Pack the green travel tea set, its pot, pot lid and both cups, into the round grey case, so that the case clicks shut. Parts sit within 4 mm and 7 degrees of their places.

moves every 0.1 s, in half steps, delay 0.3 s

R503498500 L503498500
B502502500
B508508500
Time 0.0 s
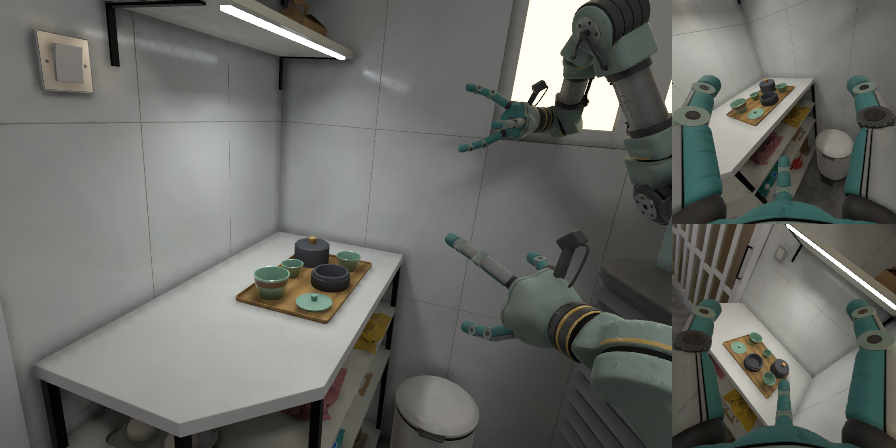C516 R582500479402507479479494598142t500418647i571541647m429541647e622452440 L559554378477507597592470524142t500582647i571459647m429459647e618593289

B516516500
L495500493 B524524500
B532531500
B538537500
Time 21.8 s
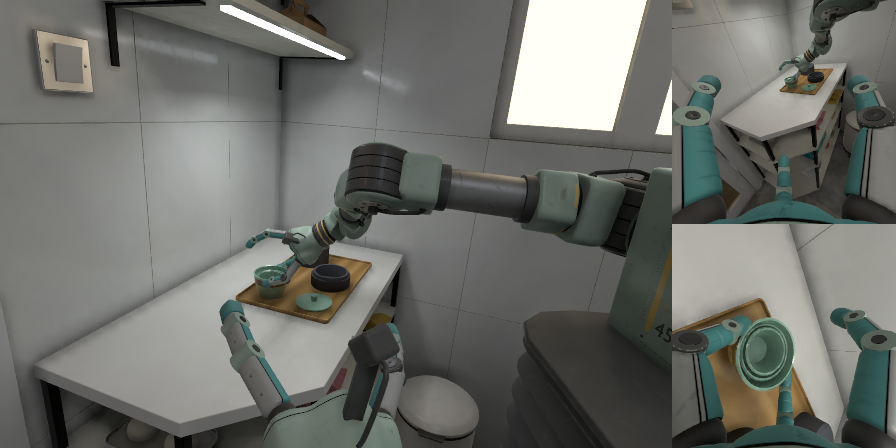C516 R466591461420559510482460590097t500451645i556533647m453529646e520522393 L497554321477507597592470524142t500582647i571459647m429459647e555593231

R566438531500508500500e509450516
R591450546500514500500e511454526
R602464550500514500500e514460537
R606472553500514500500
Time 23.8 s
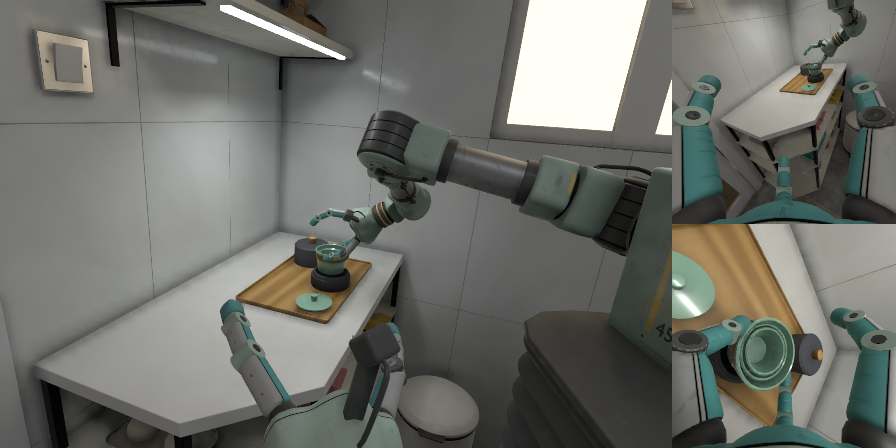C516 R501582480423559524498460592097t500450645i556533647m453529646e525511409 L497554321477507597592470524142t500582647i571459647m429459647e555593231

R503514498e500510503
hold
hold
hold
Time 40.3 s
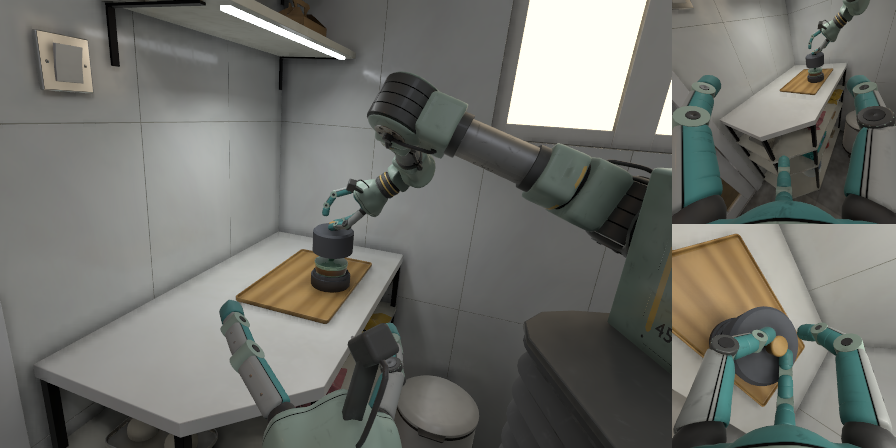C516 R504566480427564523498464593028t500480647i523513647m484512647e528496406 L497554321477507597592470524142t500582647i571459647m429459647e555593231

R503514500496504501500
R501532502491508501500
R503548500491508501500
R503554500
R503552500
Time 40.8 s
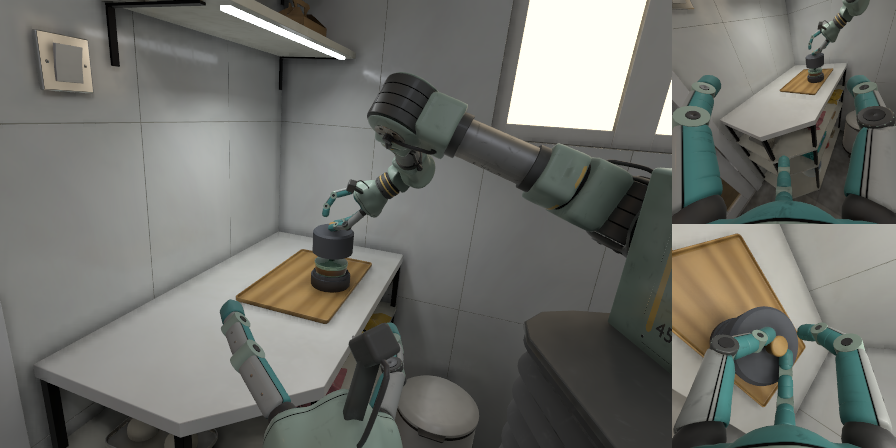C516 R504566479427564522498465594028t500480647i523513647m484512647e528497406 L497554321477507597592470524142t500582647i571459647m429459647e555593231

R502544499
R503534498
R503522498
R503512498
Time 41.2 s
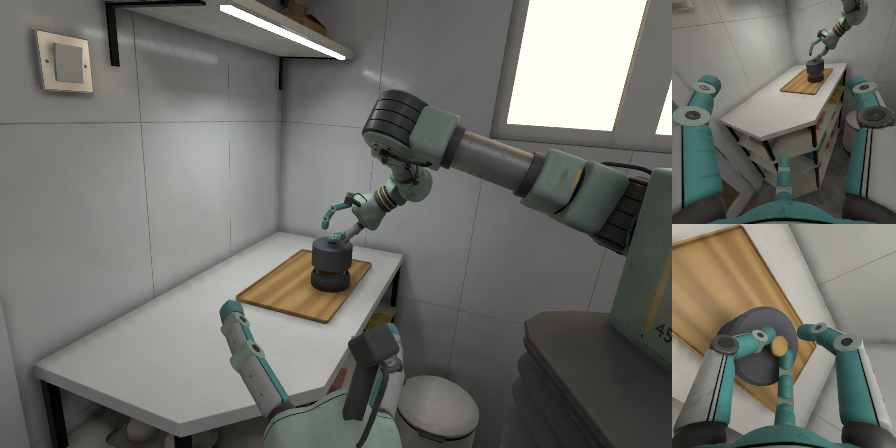C516 R504575480427565522501469595028t500480647i523513647m484512647e527504408 L497554321477507597592470524142t500582647i571459647m429459647e555593231

hold
hold
hold
R502504499t500501500i496498500m499498500
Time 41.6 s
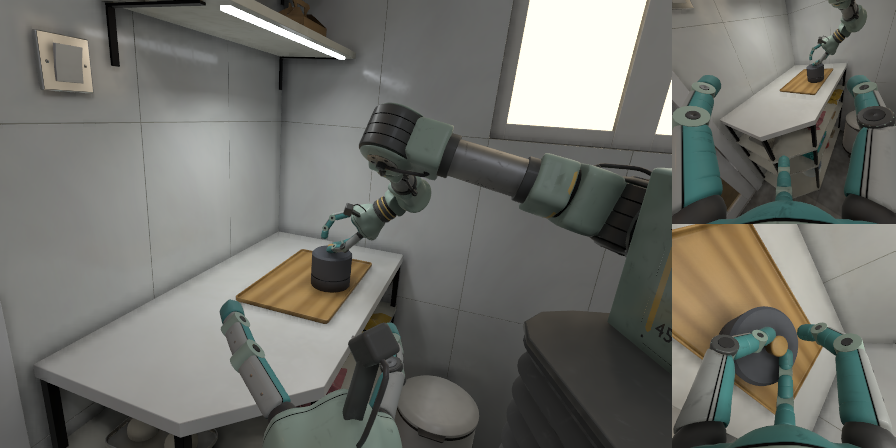C516 R504581480427565522501469595028t500480647i523513647m484512647e526508409 L497554321477507597592470524142t500582647i571459647m429459647e555593231

R502512499i495497500e498508501
R503522498
R504528499t500504499i497499499m502495499
R503536500t500508497i492496496m509490495
R504542502t500510496i489494494m512487493
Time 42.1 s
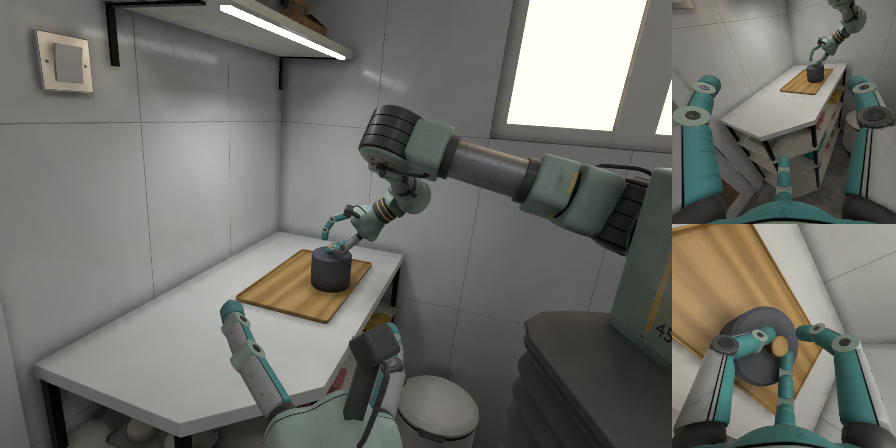C516 R504582480427565523501468595027t500480647i520512647m484513647e526509409 L497554321477507597592470524142t500582647i571459647m429459647e555593231

R503542505t500506497i493496496m509487495
R505542507498500494500i498499499m507487496
Rt500503499m506486496
Rt500504499i498498499m508484495
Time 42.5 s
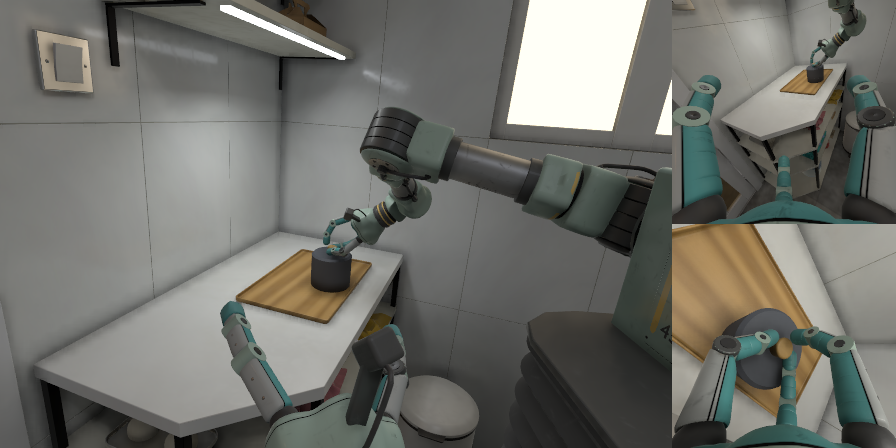C516 R503583479426563523502468595018t500485645i512507643m486517646e526510410 L497553320477507597592470524142t500582647i571459647m429459647e555593231

R506540508t500506498i495496497m510482493
Rt500507497i493495496m512481492
Rt500507498
R506538508t500507497i493495496
R505526507t500508497i492495496m513480491
R505516507
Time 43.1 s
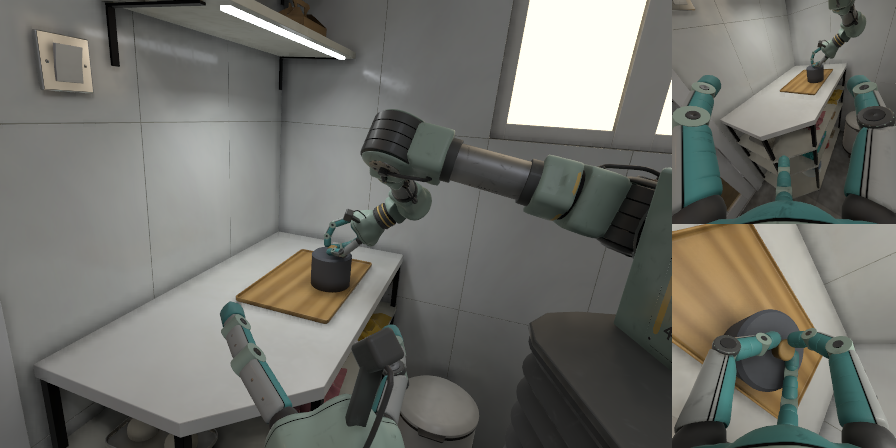C516 R503583479425563523503469595016t500487643i511507642m488519645e526511411 L497553320477506597592470524142t500582647i571459647m429459647e554593232

R505504504
R505496504
R504490502
R504486502t500508497i495497497m512483492
R504484499t500508497i497500499m511486493
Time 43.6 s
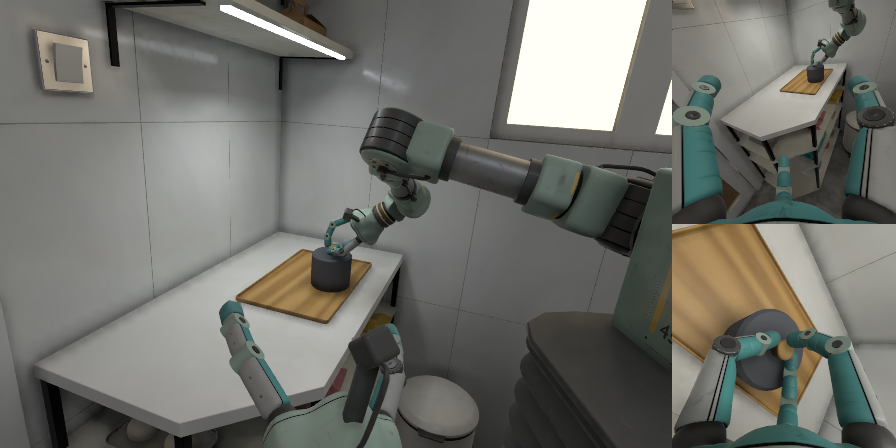C516 R503583479427564522502469595015t500486644i510506642m488518646e526510410 L497554320477507597592470524142t500582647i571459647m429459647e554593232

R504482499t500504499i505504503m505490497
Rt500504498i507504504m505491497
Rt500504498i505503503m504493498
Rt500504498i503502501m504494498
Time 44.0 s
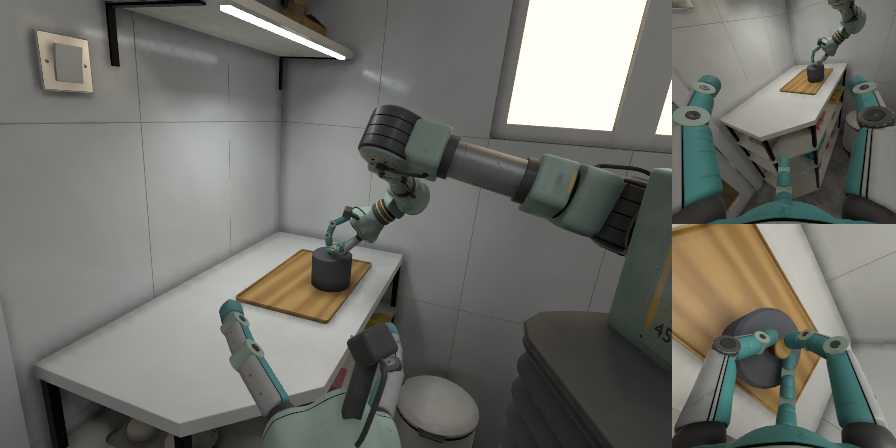C516 R504582479428566522501469595016t500483646i509505642m486515646e526508409 L497554321477507597592470524142t500582647i571459647m429459647e555593231

Rt500503498i503502500m503496498
Rt500502499i503502501
hold
Rt500506498i498499499m507497497
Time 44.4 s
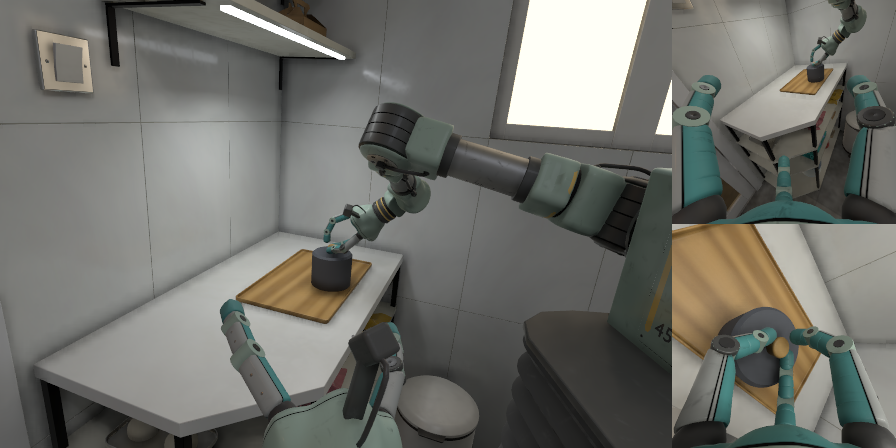C516 R504581479428565522501469595022t500481647i515508645m484513647e526508409 L497554321477507597592470524142t500582647i571459647m429459647e555593231

Rt500510496i493496497m512496495
Rt500512495i492495496m514495494
hold
Rt500508497i499499500m509493496
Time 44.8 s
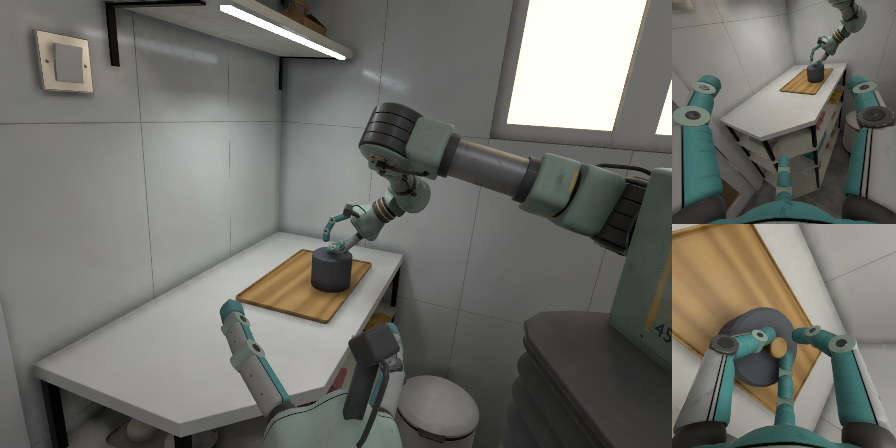C516 R504581479428565522501469595023t500481647i516509645m483513647e526508409 L497554321477507597592470524142t500582647i571459647m429459647e555593231

R503498498t500505498i503502502m505492497
R502504496t500503499i505503503m502492498
R502506496t500503499i506503503m502493499
Rt500502499i505503502m501494499
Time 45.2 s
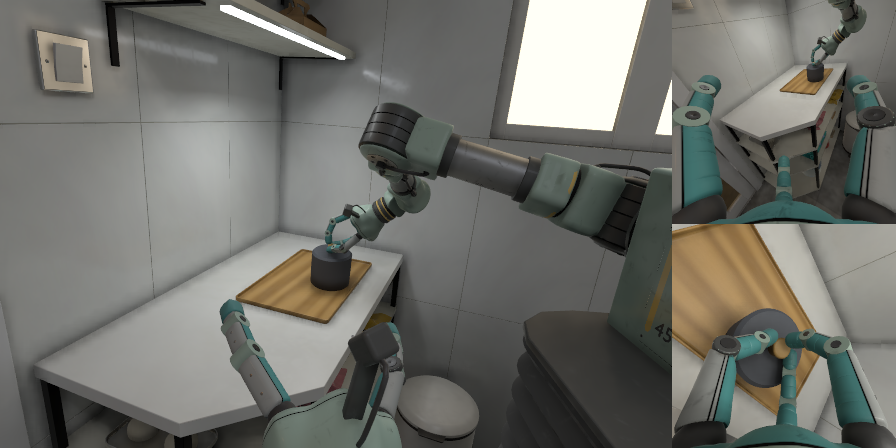C516 R503581479428565522501469595016t500483646i510505642m487516647e526508409 L497554321477507597592470524142t500582647i571459647m429459647e555593231

R502502496t500501499
Ri503502501m501493499
hold
Rt500501500i501500500m502495498
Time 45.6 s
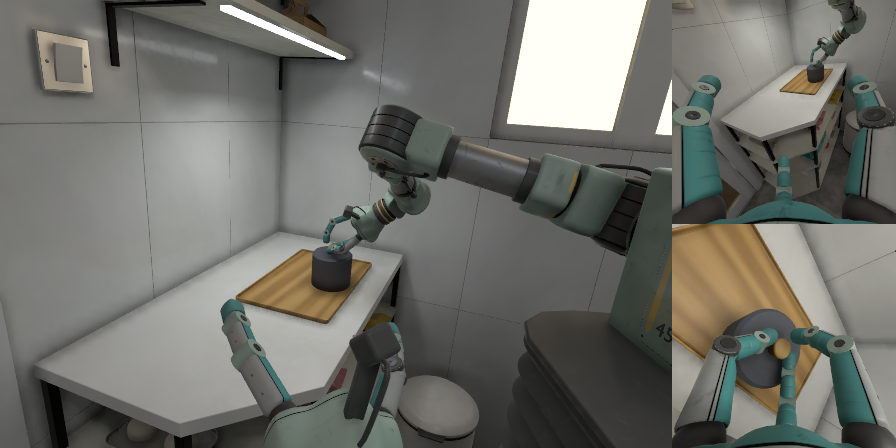C516 R504582479427565523502469595022t500483646i516509645m485516647e526508409 L497554321477507597592470524142t500582647i571459647m429459647e555593231

R502500496i499500500m501497499
R502498496t500499500m499500500
R502496496t500498500i501501500m498500500
R502492496t500496500i503501500m497501500
R505474497t500495500i504502500m497501500
R509450496t500490500i508505500m491501499
R534432489i506504500m491500499
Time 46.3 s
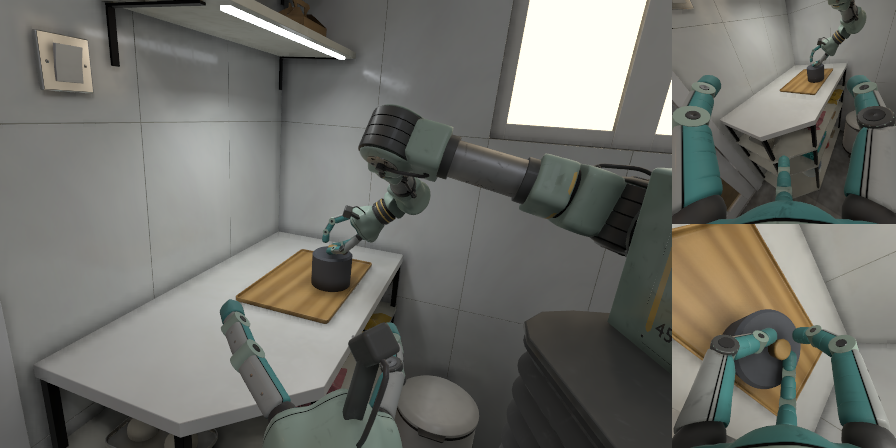C516 R503582479427565522501469595026t500482646i518510646m483518647e526508409 L497554321477507597592470524142t500582647i571459647m429459647e555593231

R568428479m493497499e526422502
R598436470t500497501i502501501m497497500e536414513
R611442466m500497500e547410521
R602454467t500499500
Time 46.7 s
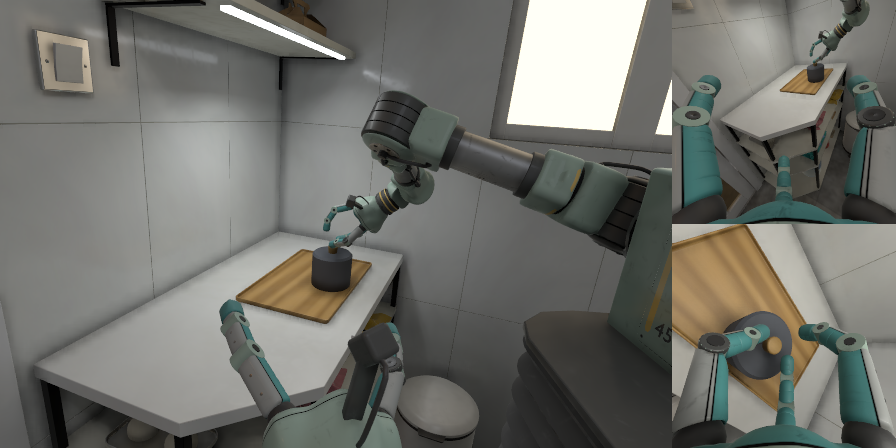C516 R506574478428565522501469595042t500472646i524514646m475519647e527503408 L497554321477507597592470524142t500582647i571459647m429459647e555593231

R584464473
R555476481
hold
hold
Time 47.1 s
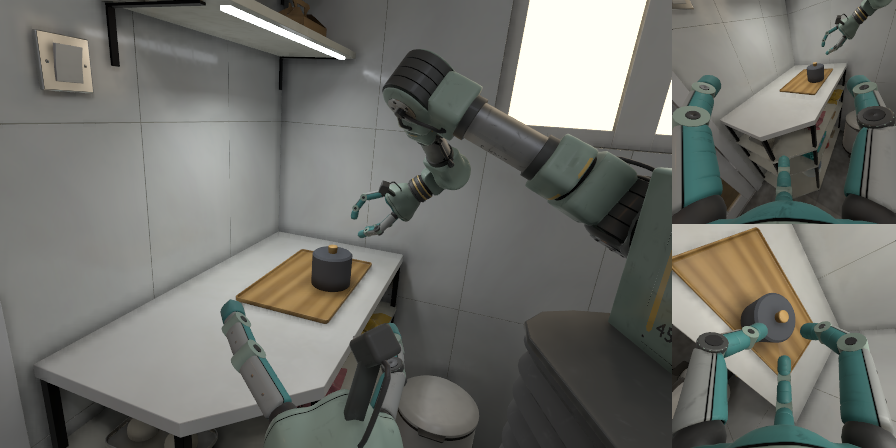C516 R524565473427565523502469595044t500470647i526515647m474515646e534488411 L497554321477507597592470524142t500582647i571459647m429459647e555593231

hold
hold
hold
hold
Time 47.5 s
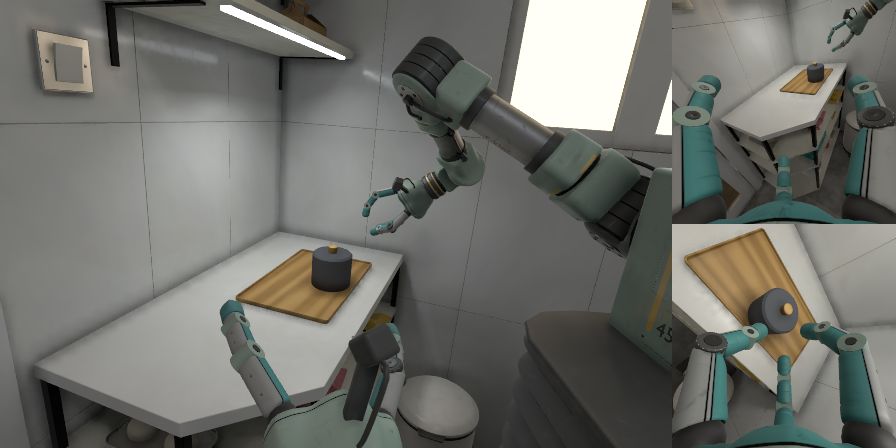C516 R528563471428565522501469595044t500470646i526515647m474515646e538483413 L497554321477507597592470524142t500582647i571459647m429459647e555593231

hold
hold
hold
hold
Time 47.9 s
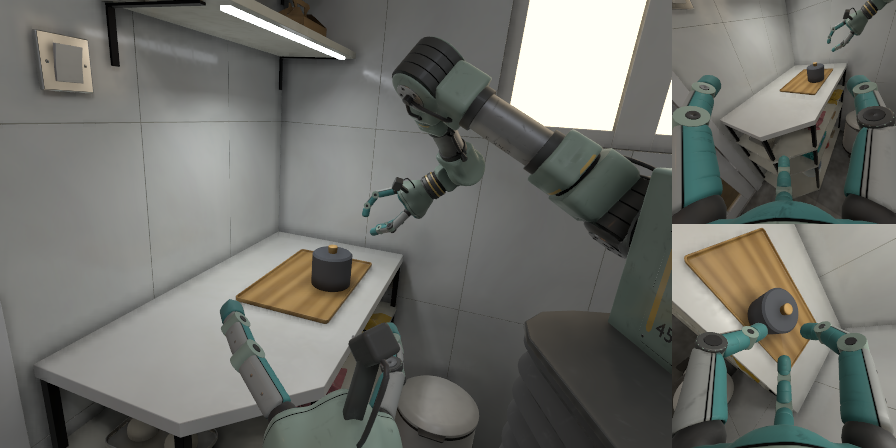C516 R529563471428565522501469595044t500470646i526515647m474515646e538483413 L497554321477507597592470524142t500582647i571459647m429459647e555593231

hold
hold
hold
hold
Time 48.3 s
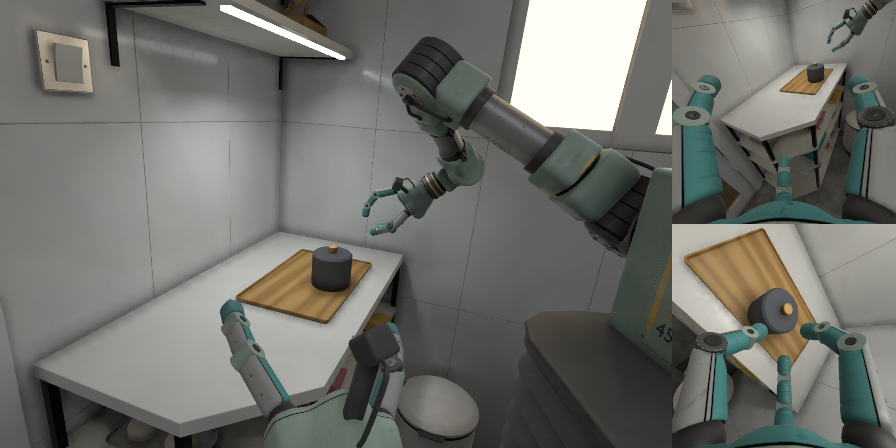C516 R528563471428565522501469595044t500470646i526515647m474515646e538483413 L497554321477507597592470524142t500582647i571459647m429459647e555593231

done
